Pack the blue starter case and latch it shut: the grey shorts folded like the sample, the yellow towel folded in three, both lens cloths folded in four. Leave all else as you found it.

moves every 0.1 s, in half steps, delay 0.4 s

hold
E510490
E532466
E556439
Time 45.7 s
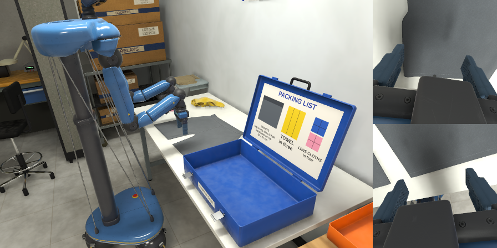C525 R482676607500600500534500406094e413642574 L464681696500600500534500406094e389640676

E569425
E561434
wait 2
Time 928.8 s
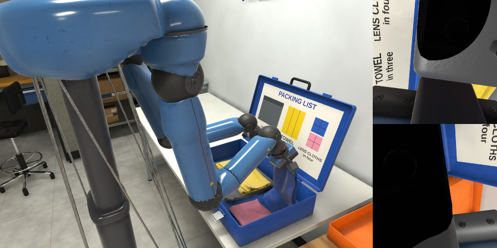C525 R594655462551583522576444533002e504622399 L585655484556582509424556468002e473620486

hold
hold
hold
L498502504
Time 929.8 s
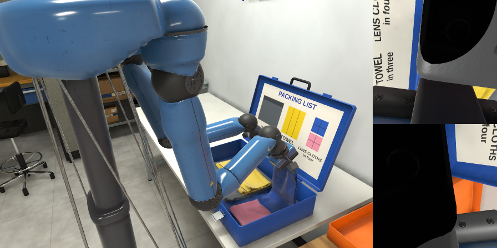C525 R594655462551583522576444533002e504622399 L585655484556582509424556468002e473620486

R511508500 L508510506
R514510502502502501500 L514516508
R517514505 L517518512
R517518505 L517520512
R518518504 L517522512
R516518503 L515522511
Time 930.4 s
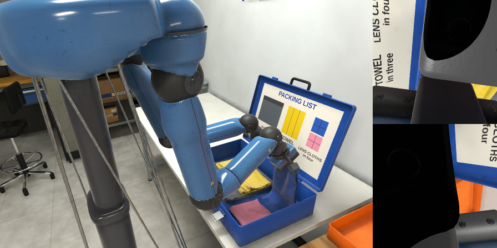C525 R596656462551583522576444532002e504622400 L586656485556582509424556468002e474620486

R515520505 L513522510502500501500
R514522504 L513524510
R512522503 L511526509
R512522503500502500500 L511526509499500502500
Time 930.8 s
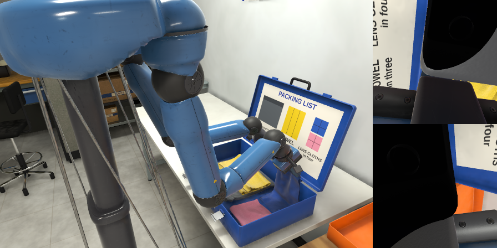C525 R600661464551583522577444532002e508621402 L591661487556582508424556468002e478618486

R512522503499502502500 L511528509
R512524503497500503500 L509528509498500504500
R510526502 L506528507
R506524501499502502500 L504528506498500504500
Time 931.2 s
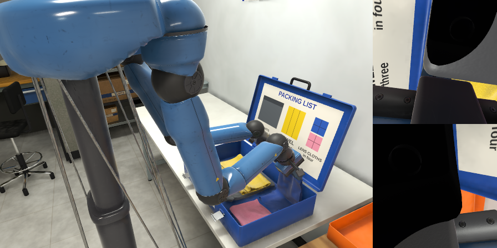C525 R603665465551583522577444532002e509621403 L593665488556582508423555468002e480618486

R501524498498502504500 L500528504
R496526498497502503500 L496528505498502504500
R493526497497502503500 L490530502498502504500
R489524495497502503500 L489528500498500504500
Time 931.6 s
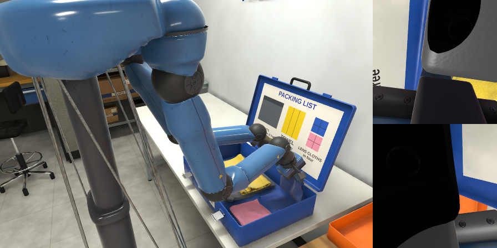C525 R605672467550585520578447532002e513620406 L596672489554584506422553467002e484616487

R487524494497502503500 L486528498498500505500
R487526494497502503500 L484528497496502505500
R487526494497502503500 L483528499496502505500
R485526494497502503500 L483528499
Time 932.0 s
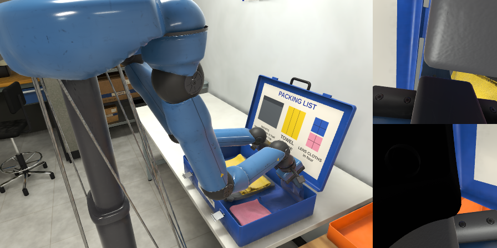C525 R604677466548586517580449533002e513619407 L594677489553585504421551467002e484616487

R485524494496502505500 L484526497498500504500
R484524493496502505500 L484524497496500505500
R483522495498502504500 L484524497496502505500
R483524495498502505500 L482524496498502505500
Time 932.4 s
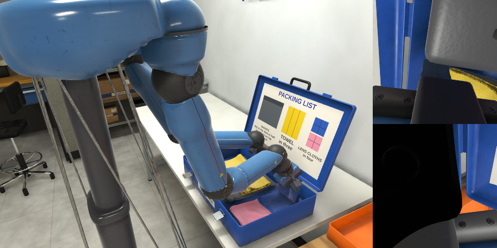C525 R601683465546588513581452534002e513620407 L591683488551586500419548466002e483616488

R485524494496502505500 L482524496498500505500
R485524494497502503500 L484524497496500505500
R485524495497500503500 L486524498496502505500
R486524496496500505500 L484524497
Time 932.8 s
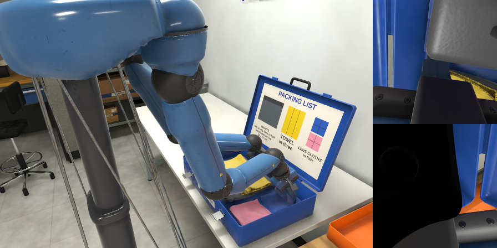C525 R597688464543590510583456534002e512620407 L588688487548588497417544465002e482617488

R487524494 L486524496498500504500
R487524494498502504500 L486524496498500505500
R487522494498502504500 L488520497
R492518499498500504500 L490518498498500504500
